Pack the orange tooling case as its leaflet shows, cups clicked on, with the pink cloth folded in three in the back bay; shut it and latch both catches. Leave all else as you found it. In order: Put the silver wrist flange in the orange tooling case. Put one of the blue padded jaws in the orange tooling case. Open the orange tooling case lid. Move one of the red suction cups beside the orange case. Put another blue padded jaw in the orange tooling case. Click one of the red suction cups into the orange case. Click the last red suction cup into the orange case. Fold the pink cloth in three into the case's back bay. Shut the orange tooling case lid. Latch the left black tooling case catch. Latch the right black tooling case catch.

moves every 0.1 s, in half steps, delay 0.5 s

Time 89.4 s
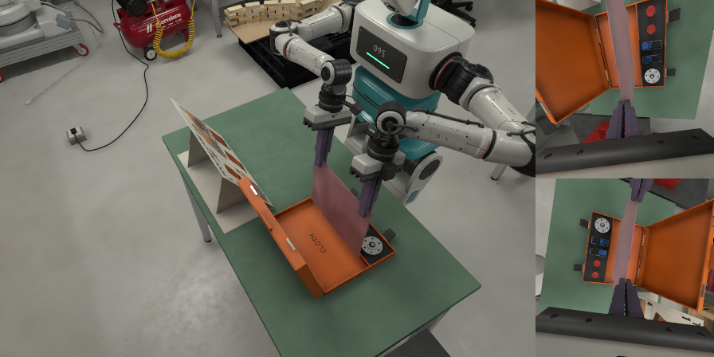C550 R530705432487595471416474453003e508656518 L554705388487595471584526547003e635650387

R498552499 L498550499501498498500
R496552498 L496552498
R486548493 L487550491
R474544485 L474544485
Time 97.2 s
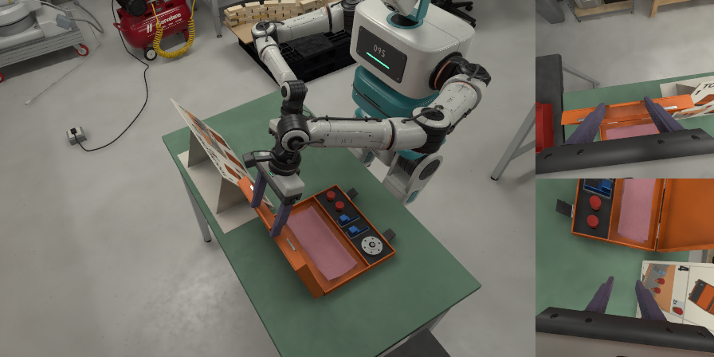C550 R505743464488595471415474453050e492675556 L491698382473595485451500587082e582647404

L570484539503500495490e562480466
L586486547506500492500e569486465
L592492552507500490500e566490470
L591500550505500489500
L591510551507500490500
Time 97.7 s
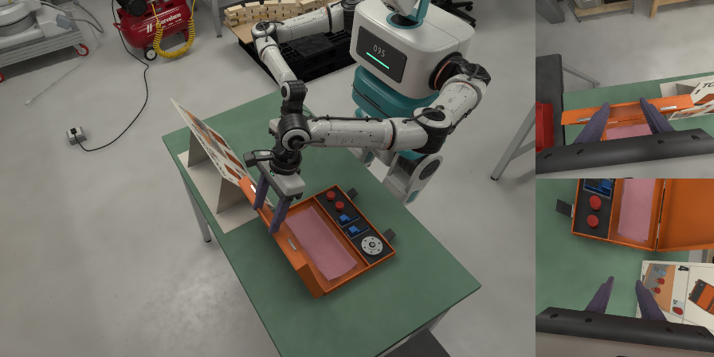C550 R505743464488595471415474453050e492675556 L492698383473595485452500587070e584647402

L591518550506500492500
L590528549506500492500
L586534547505500489500e551508487
L582544545505500489500
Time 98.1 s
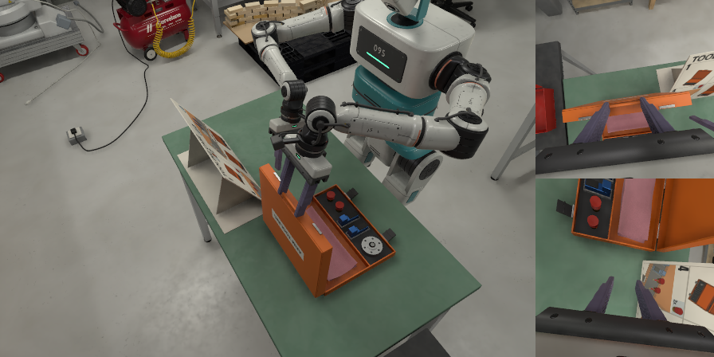C550 R505743464488595471415474453050e492675556 L510694392476596486451500587070e599643395

L579550543506500492500
L575560542507500490500
L571566537507500490500
L565572535504500491500
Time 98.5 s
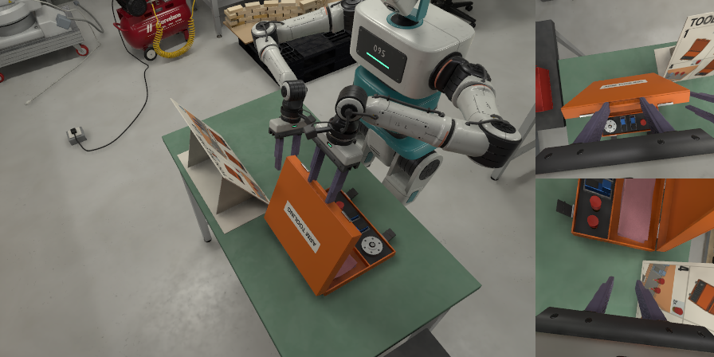C550 R505743464488595471415474453050e492675556 L527697402480597489452500588070e614645389

L560578532504500491500
L553584528506500492500e526526497
L547586523506500492500
L536584518504500491500
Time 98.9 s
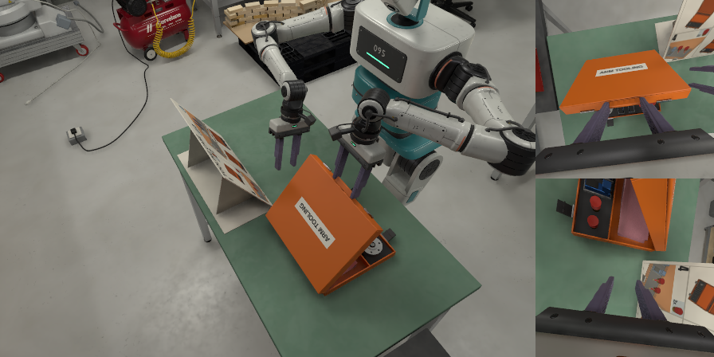C550 R505743464488595471415474453050e492675556 L548708413486599492452500587070e625650387

L529580514504500491500
L522572511505500494500
L517564506503500495500
L510548503503500495500
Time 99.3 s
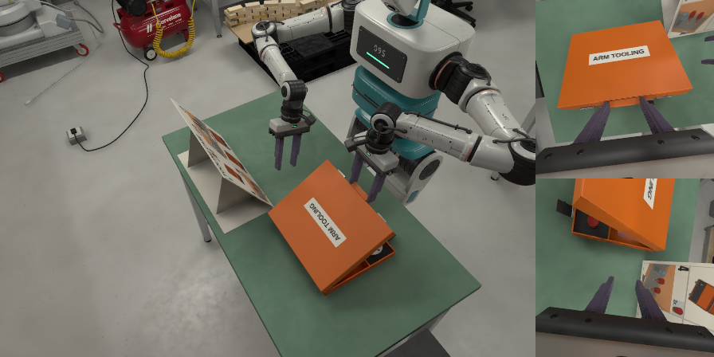C550 R505743464488595471415474453050e492675556 L560723420491599495452500588070e632656386

L506534501
L504526500
L503522499501500498500
L503516499502500496500e492496498
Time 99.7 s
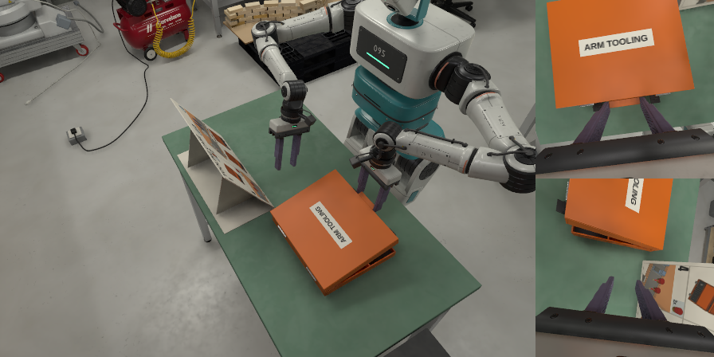C550 R505743464488595471415474453050e492675556 L568741425496600498452500588070e634662386

L501508498e494494499
L501506498
L501506498
L501506498
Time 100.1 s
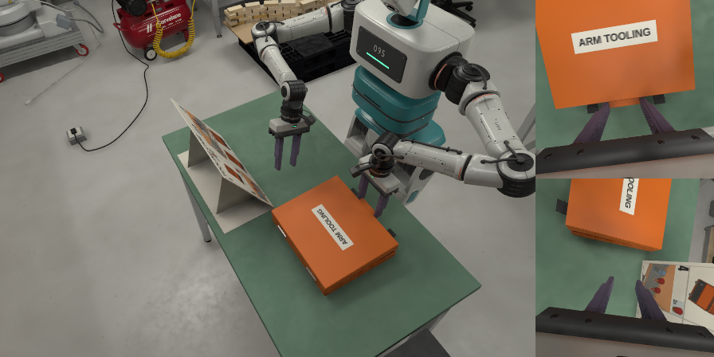C550 R505743464488595471415474453050e492675556 L571751426498600499452500588070e633666386

L501506498
L501506498
L501506498
hold
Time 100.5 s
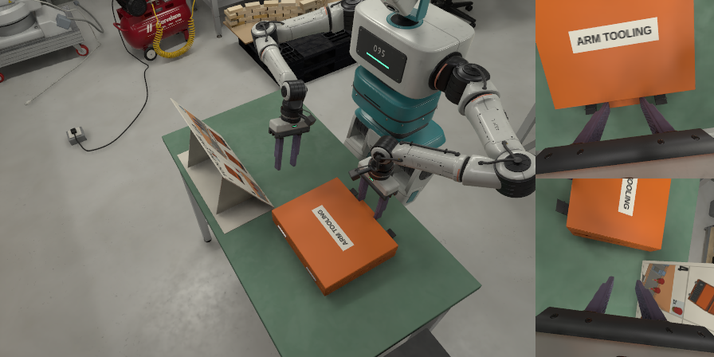C550 R505743464488595471415474453050e492675556 L571754426499600499452500588070e632666386

hold
hold
L501502498501500498516
hold
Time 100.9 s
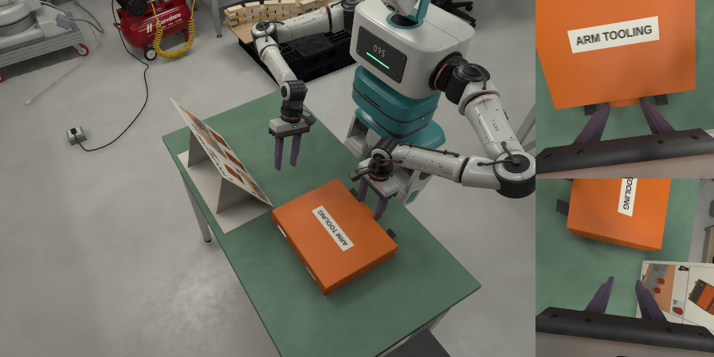C550 R505743464488595471415474453050e492675556 L571755426499600500452500588070e632666386

hold
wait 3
L506496505
L526494515499500502500
L546492507501500498460
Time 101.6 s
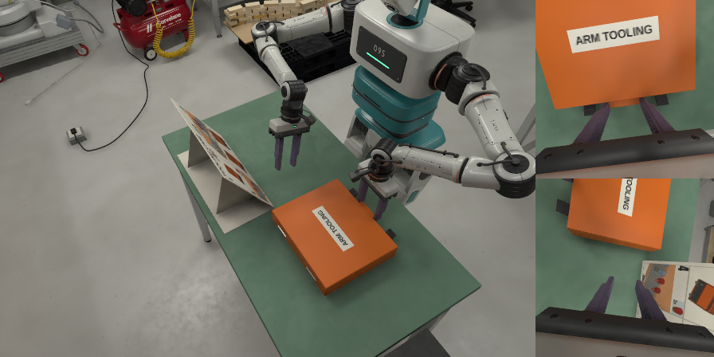C550 R505743464488595471415474453050e492675556 L571755426499600500452500588070e632666386

L561492485509498487460
L564498456508498488460
L560508429501502503500
L552518427496502509460
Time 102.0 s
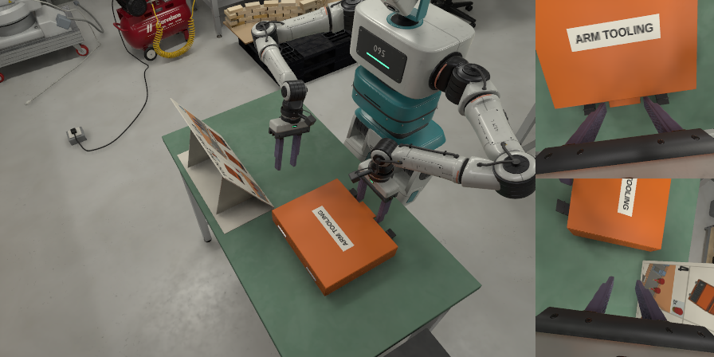C550 R505743464488595471415474453050e492675556 L572756426499600500452500588086e632666386

L537526447493502505460
L517534470495500502472
L502538487
L496536496
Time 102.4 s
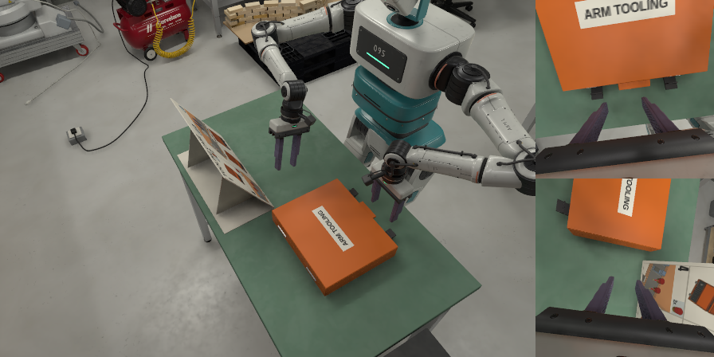C550 R505743464488595471415474453050e492675556 L584754423504600504451499587067e646666387

L495530497
L493514496
L493492496
L489478495
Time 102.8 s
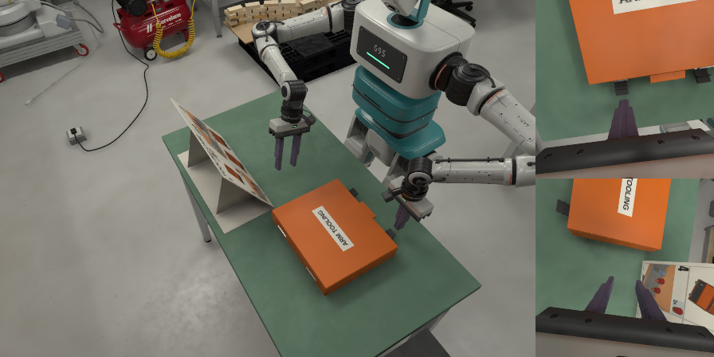C550 R505743464488595471415474453050e492675556 L592759412500600501452499588000e661666392

L490474493
L487476491
L484480492
L482486491
